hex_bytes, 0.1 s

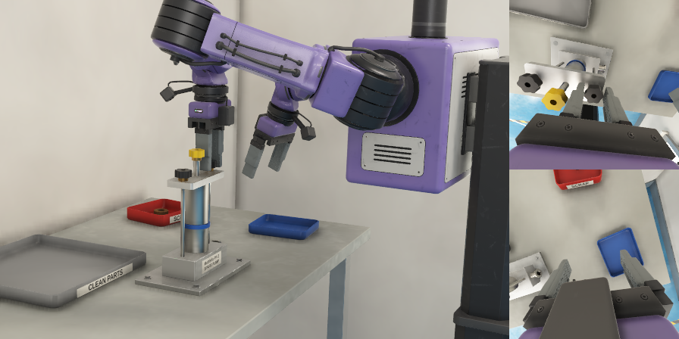R 27 365 1874, -29 94 20, 56 0 83, 94. L -81 313 1644, 0 100 0, 41 0 91, 36. Base. Camera 1348, 1 19 98, 100 -3 0

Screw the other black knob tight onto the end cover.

8008008008008008000038008008007FE7FE51D9D6800800800
